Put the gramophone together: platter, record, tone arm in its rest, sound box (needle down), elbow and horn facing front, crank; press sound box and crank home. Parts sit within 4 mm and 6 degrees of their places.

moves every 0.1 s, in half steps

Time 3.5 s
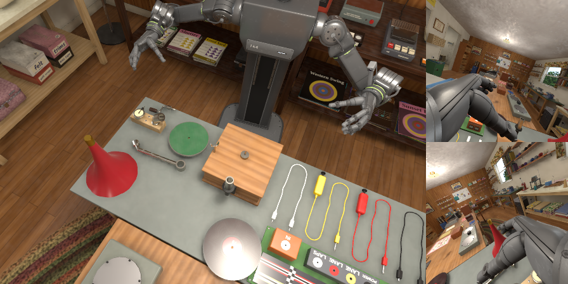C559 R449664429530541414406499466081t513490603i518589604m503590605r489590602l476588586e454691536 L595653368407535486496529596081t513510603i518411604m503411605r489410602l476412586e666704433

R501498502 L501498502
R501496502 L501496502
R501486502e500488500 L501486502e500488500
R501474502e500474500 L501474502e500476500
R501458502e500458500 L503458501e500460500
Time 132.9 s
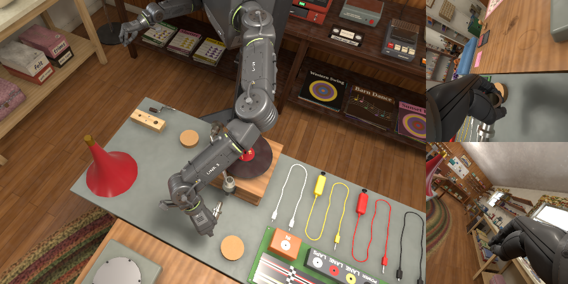C559 R404711508452579462438439451000t512536603i520540605m504541604r491535551l482534546e498696582 L504720306519595524453487587010t513474603i519456603m505448604r491463547l482465543e537642361

B491518560
B490521568
B489522575
B488524580
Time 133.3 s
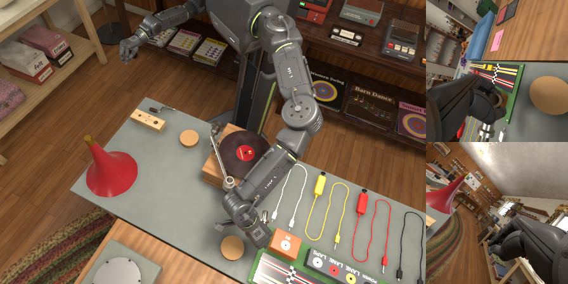C559 R411711477460579454448439440000t512536603i520540605m504541604r491535551l482534546e489696568 L547721297514595527438487577010t513474603i519456603m505448604r491463547l482465543e569642358

B487524582
L501496504498500501500 B487525583
L501496504i499505498 B488524582
B488524579
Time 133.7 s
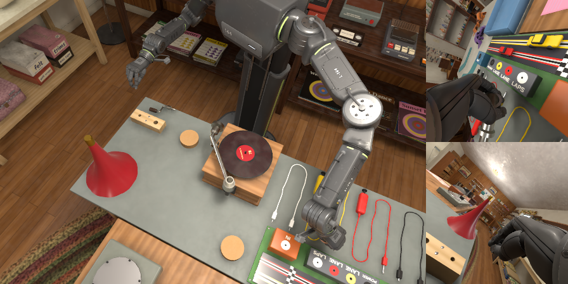C559 R428710441472579446464439430000t512536603i520540605m504541604r491535551l482534546e482696548 L602721298507595529421487560010t513474603i519456603m505448604r491463547l482465543e609642362

B489522574
B490521568
B491518560
B493515550
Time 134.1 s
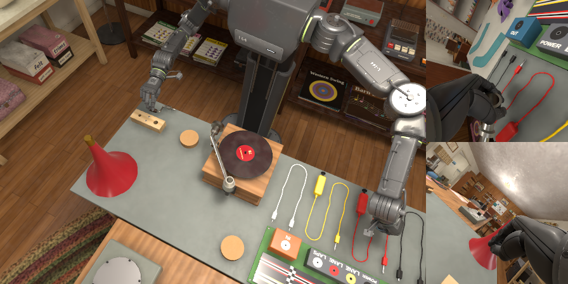C559 R448710415483579441478439424000t512536603i520540605m504541604r491535551l482534546e480696530 L647721309501595530411487544010t513474603i519456603m505448604r491463547l482465543e641642373

B495512540
B496509528
B498505516
hold
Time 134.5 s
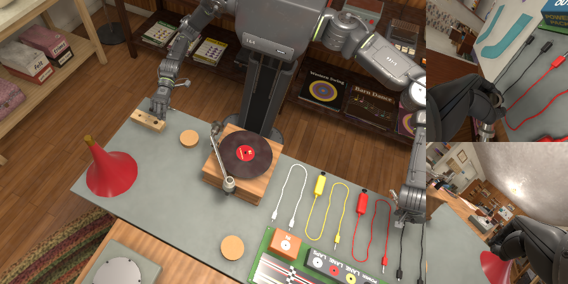C559 R458710404488579440485439422000t512536603i520540605m504541604r491535551l482534546e480696522 L665721316498596530407487536010t513474603i519456603m505448604r491463547l482465543e654642380

Rm500499500 Lt495478491m500511494
hold
hold
hold
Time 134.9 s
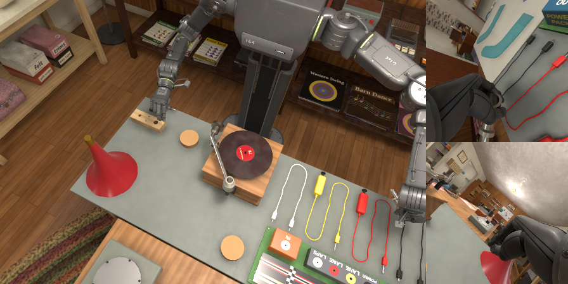C559 R457711404488579440485439422000t512536603i520541605m504541604r491535551l482534546e480696522 L665721316499596530407488536010t513474603i519456603m506448604r491463547l482465543e654642380

L480490505495510504500
L455482505489520506500
L425474504483530512500
L408470499479536514500
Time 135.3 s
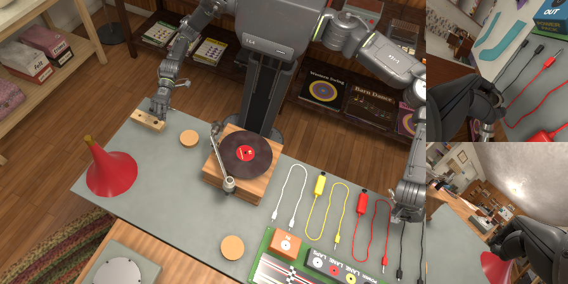C559 R458710404488579440485439422000t512536603i520541605m504541605r491535551l482534546e480696522 L660719316498597526411487543010t513474603i519456603m506448604r491463547l482465543e657640383

Ri500501500 L397470492477540519500
L392470488477540519500
L388472485476540521500
Rm500501500 L387472481476540521500
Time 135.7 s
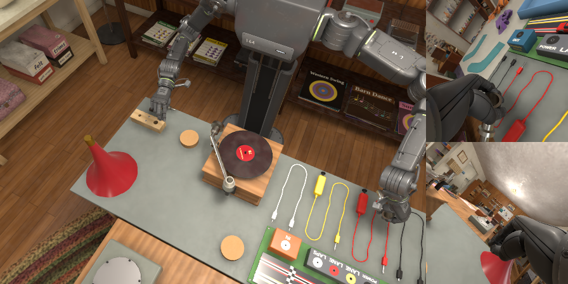C559 R458710404488579440485439422000t512536603i520540605m504541604r491535551l482534546e480696522 L644715314494599514423486563010t513474603i519456603m506448604r491463547l482465543e660639386

L386474479476540523500
L384474478475540524500
L383472480475540526500e492494490
L383472480475540526500
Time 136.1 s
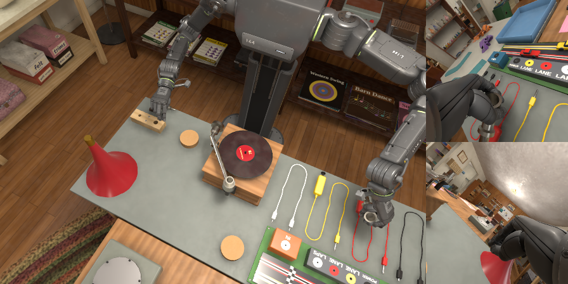C559 R458710404488579440485439422000t512536603i520540605m504541604r491535551l482534546e480696522 L626712310484599504440487579010t513474603i519456603m506448604r491463547l482465543e660639386

L381470481476538528500
L381470481474536528500
L379466484475536530500
L378466486475534530500
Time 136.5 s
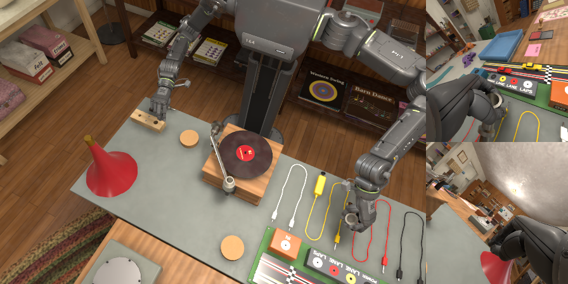C559 R458710404488579440485439422000t512536603i520540605m504541604r491535551l482534546e480696522 L607707306470595495459491591010t513474603i519456603m506448604r491463547l482465543e658638384

L378462491473534531500
L376460493473532531500
L374458498472532534500e476506481
L374456505472530534500e474508480
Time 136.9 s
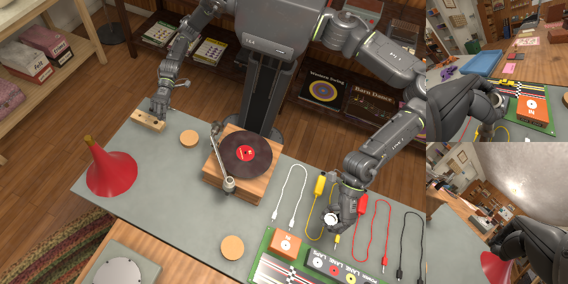C559 R458710404488579440485439422000t512536603i520540605m504541604r491535551l482534546e480696522 L588701304454588489476500597010t513474603i519456603m506448604r491463547l482465543e655639381

L374452509472528535500e474514482
L374450515470526536500e472522480
L375446524470524536500
Rm500499500 L375442532469520537500
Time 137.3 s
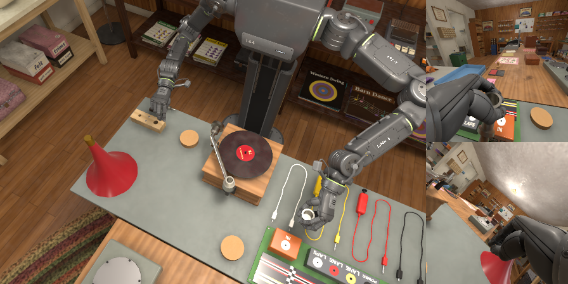C559 R458711404488579440485439422000t512536603i520540605m504541604r491535551l482534546e480697522 L568694305437576484490512599010t513474603i519456603m506448604r491463547l482465543e651642378

L376438540467518537500
L379436548467516537500
L382434557464512536500e462562490
L388432566464508536500e458560490
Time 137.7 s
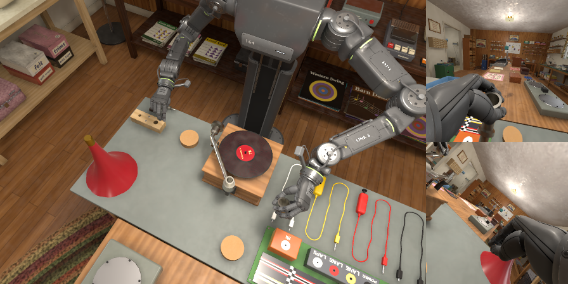C559 R458710404488579440485439422000t512536603i520540605m504541605r491535551l482534546e480697522 L548684311422559479495528596010t513474603i519456603m506448604r491463547l482465543e646650376

L394430576462504535500e452560490
L397430586459502534500e443564490
L404434594458498530500e438566493
L412440597455494529500e432566493
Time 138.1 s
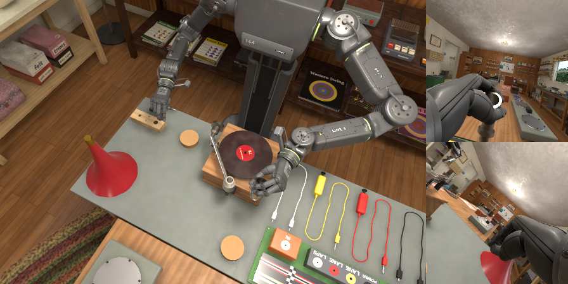C559 R458710404488579440485439422000t512536603i520541605m504541605r491535551l482534546e480696522 L533674321414542471491544590010t513474603i519456603m506448604r491463547l482465543e639659374

L423454600456490524500
L435468598457488522500
L453494583463488515500
L469514562472490512500i499504498
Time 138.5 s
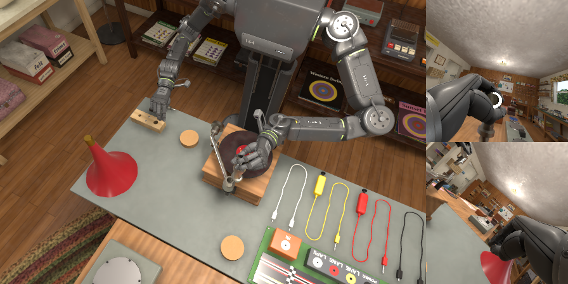C559 R457711404488579440485439422000t512536603i520541605m504541605r491535551l482534546e480697522 L520667337412521457479563575010t513474603i519456603m506448604r491463547l482465543e628669374

L484520538483494506500
hold
Rm501500500 L499506509
L501500504498500501500
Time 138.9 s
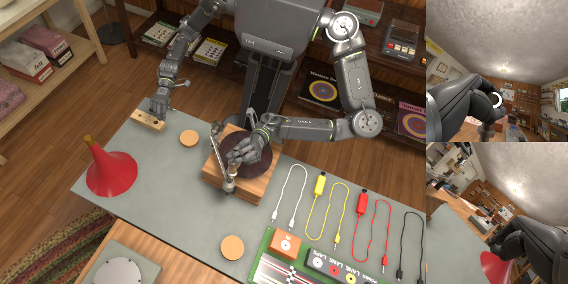C559 R457711404488579440485439422000t512536603i520541605m504541605r491535551l482534546e480697522 L518669341413516454475568569010t513474603i519455603m506448604r491463547l482465543e625674376

hold
Rt499501499
Rm499500500
L503500501
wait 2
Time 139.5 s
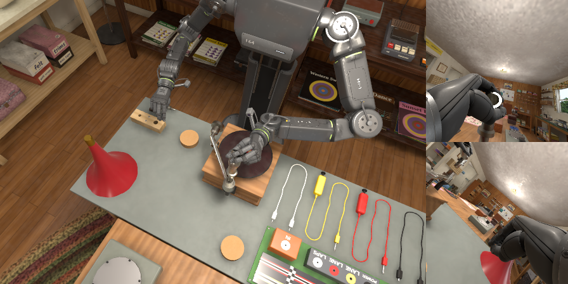C559 R457711404488579440485439422000t512535602i520541605m504541605r491535551l482534546e480697522 L518669341413516454475568569010t513474603i519455603m506448604r491463547l482465543e625674376

hold
hold
L503498501
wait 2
L503512497499504504500i500504500m498512494
Ri499500500m501500500 L504526492500506506500e501504504
L504534492
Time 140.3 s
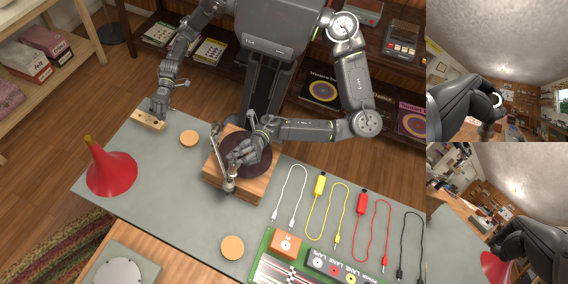C559 R457711404488579440485439422000t512535602i520541605m504541605r491535551l482534546e480697522 L518671341412514455475568569011t513475603i520454604m504448604r491463547l482465543e625675376

L503530497501504504500
L502524499
Ri500499499 L501520502
L501518502i498506497m501511494
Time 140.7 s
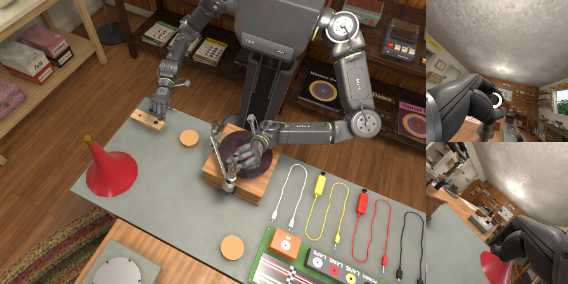C559 R457710404488579440485439422000t512535602i519541605m505541605r491535551l482534546e480696522 L518675340411513456475567570011t513475603i520454604m504448604r491463547l482465543e625676377

L501520502
hold
Lt495480492m499513493
hold
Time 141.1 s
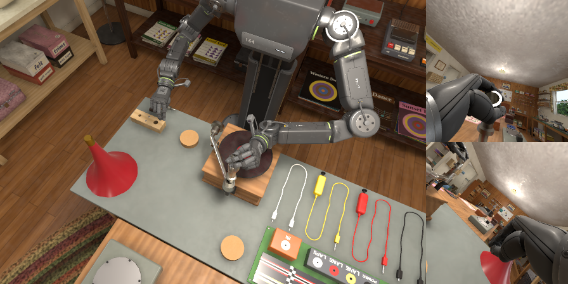C559 R457710405488579440485439422000t512535602i519540605m505541605r491535551l482534546e480696522 L518676341411513456475567570010t513473603i520453604m507447604r491463547l482465543e624676377

Lt495482493i498508497
L502512495
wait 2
L502506495
L502500495
L501494496
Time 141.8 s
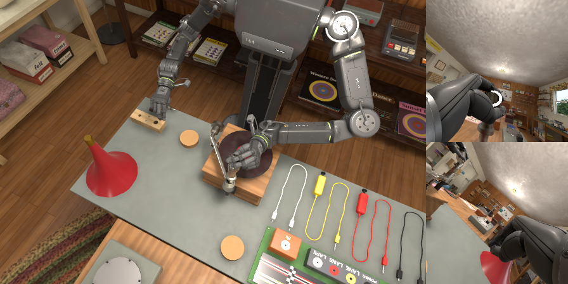C559 R457710405488579440485439422000t512535602i519540605m505541605r491535551l482534546e480696522 L518676341411513456476567570010t513473603i520453604m507447604r491463547l482465543e625676377

Ri501501500 L499492498
L500492500
hold
hold
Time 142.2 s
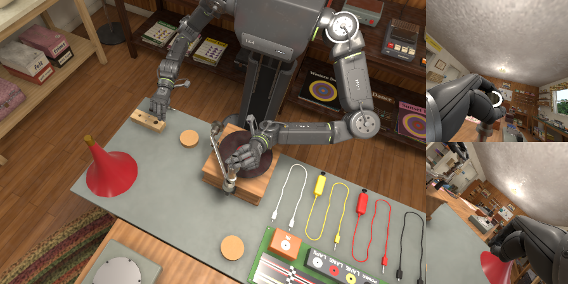C559 R457711404488579440485439422000t512535602i520539605m505541605r491535551l482534546e480696522 L518675340411513456476567570010t513474603i519454604m507448604r491463546l482465543e624676377

hold
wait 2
L499498504
L496498506
L494500506
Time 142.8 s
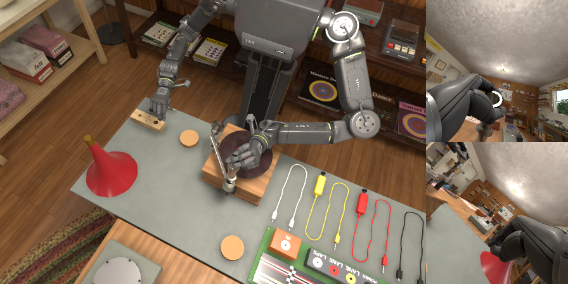C559 R457710404488579440485439422000t512535602i520539605m505541605r491535551l482534546e480696522 L517675340411513456475567570010t513474603i519454604m507448604r491463546l482465543e624676377

L494500506
L496504506
L498506505
L499506503
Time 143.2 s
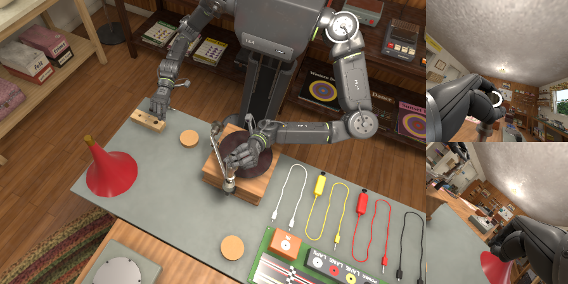C559 R457711404488579440485439422000t512535602i520539605m505541605r491535551l482534546e480696522 L516676341411513456475567570010t513474603i519454604m507448604r491463546l482465543e623677377

L499506503
L501506502t497480492l500499500
L503506501
hold
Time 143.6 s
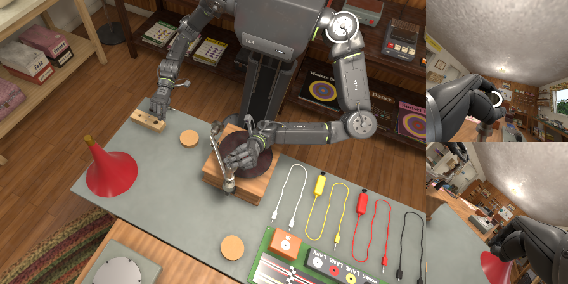C559 R457711404488579440485439422000t512535602i520539605m505541605r491535551l482534546e480696522 L516677341411513456476567570010t513474603i519454604m507448604r491463546l481465542e623677378

hold
hold
hold
L506504500505498507500
L512510498507496513500e495506504
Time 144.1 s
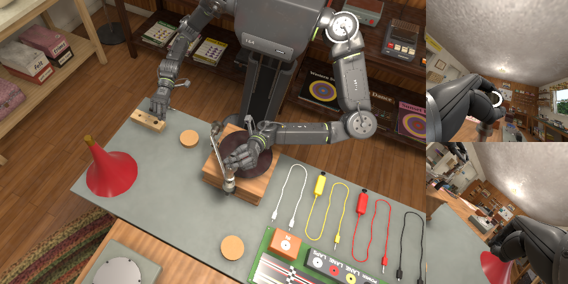C559 R457711404488579440485439422000t512535602i520539605m505541605r491535551l482534546e480696522 L516677341411513456476567570010t513474603i519454604m507448604r491463546l481465542e623678378

L511516496507496514500
L509520497506496511500
L506526500
L504528501
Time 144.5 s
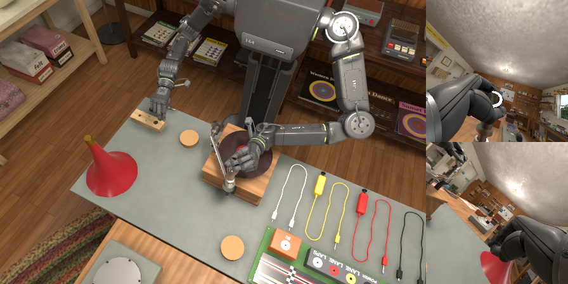C559 R457711404488579440485439422000t512535602i520540605m505541605r491535551l482534546e480696522 L518680340411509455470562572010t513474603i519454604m507448604r491463546l481465542e622679379

L503520501
L503512501t498481493
Ri500501500
hold
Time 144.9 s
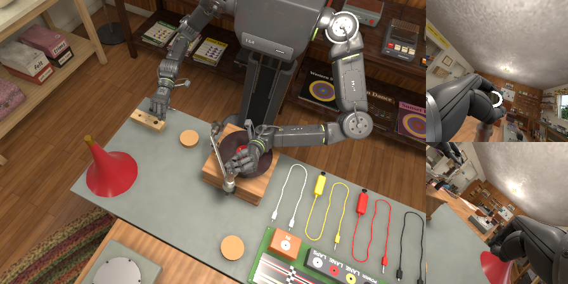C559 R457710405488579440485439422000t512535602i520540605m505541605r491535551l482534546e480696522 L518683340411509455469562572010t513474603i519454604m507448604r491463546l481465542e622680380

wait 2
Lt498490497i500504499m498507497
L501500502501500502500t499500500i500501500m500501500
Lt500501500i500499500m500499500
Lt500501500i499499500m501499500
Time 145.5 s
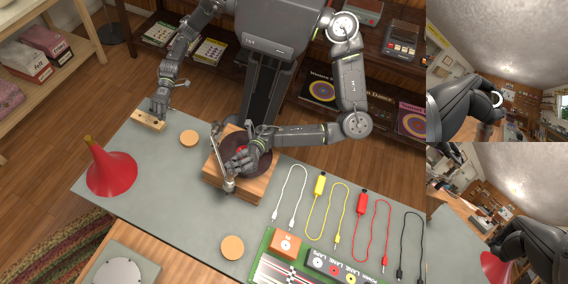C559 R457711404488579440485439422000t512535602i520540605m505541605r491535551l482534546e480696522 L518683340411508455469562572014t513476603i520452604m507446604r491463547l481465543e622680380

Lt500501500i499498500m500498500
Lt499502500i500498500m500498500
Lt499509500i500486500m499491500r500500501l501502502
Lt499517500i501477500m499485500r500502505l501503503
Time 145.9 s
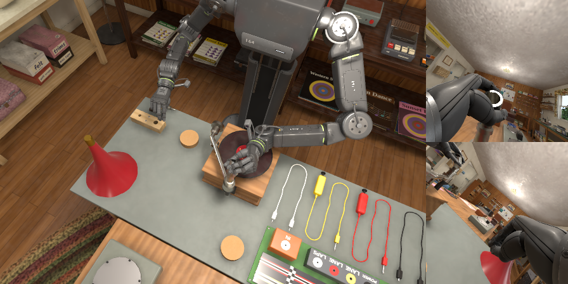C559 R457711404488579440485439422000t512535602i520540605m505541605r491535551l482534546e480696522 L518683340411508455469561572026t513481604i520444605m507440605r491464548l482466543e622681380

Lt500515501i500480501m499486501r500501503l500501503
Lt500509501i500489501r501502505l500501502
Rt499501499 Lm499497500r501501504l500499503
Lr500501504
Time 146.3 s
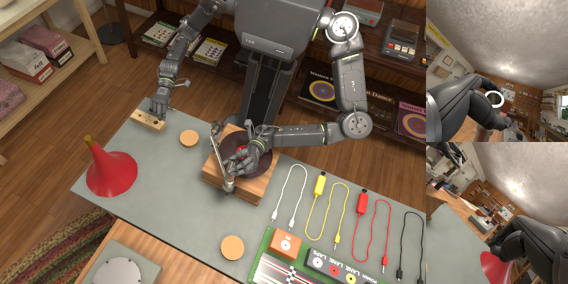C559 R457711404488579440485439422000t512534602i520539605m505541605r491535551l482534546e480696522 L518683340411508455469561572052t513493605i520428606m506429605r492466553l482467547e622681380

Lr500500502l500500503
Lr500500502l501501502
L510498505l500500501
L528496513l501500501
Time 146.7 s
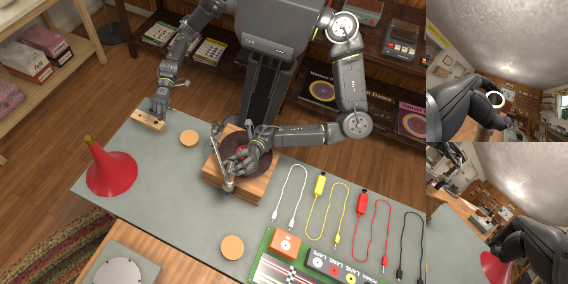C559 R457711404488579440485439422000t512534602i520539605m505541605r491535551l482534546e480696522 L518683340411508455469561572052t513493605i520428606m505429605r492466556l482467549e622681380

L544494522
L555494529e554502519
L559492530e557502522
L559494530
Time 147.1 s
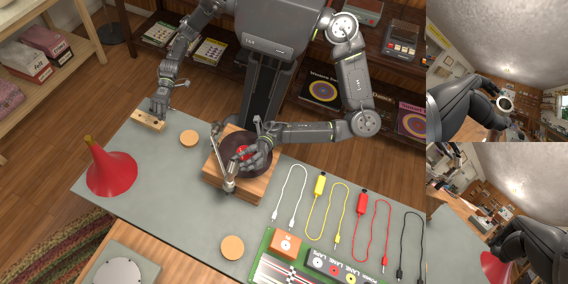C559 R457711405488579440485439422000t512534602i520539605m505541605r491535551l482534546e480696522 L526682344411508455469561572052t513493605i520428606m505429605r492466556l482467550e629680382

L549494525
Rm500499499
hold
hold
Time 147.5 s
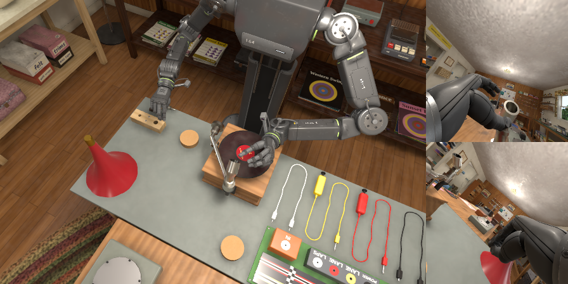C559 R457711404488579440485439422000t512534602i520539605m505541604r491535551l482534546e480696522 L531682347411508455469561572052t513493605i520428606m505429605r492466556l482467550e635680384

hold
Ri501503501
Rt499497501i501506502m500503501r500500501
Rt499484503i502524504m500515504r500496509l502498504
Rt497464503i501534503m501532505r499504534l502497521
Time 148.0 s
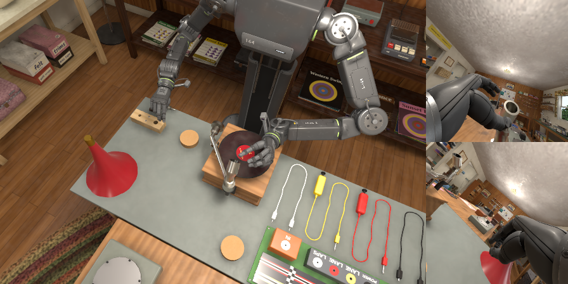C559 R457710404488579440485439422003t511530603i521547607m505545606r491533553l482533547e480696522 L531682347411508455469562572052t513493605i520428606m505429605r492466556l482467550e635680384

Rt500458499i498540498m499540501r496537550l499514540
Rt501468497i497529496m498534497r496559540l493544538
Ri497517496r498551518l492553520
Ri498509497r502522502l496539501
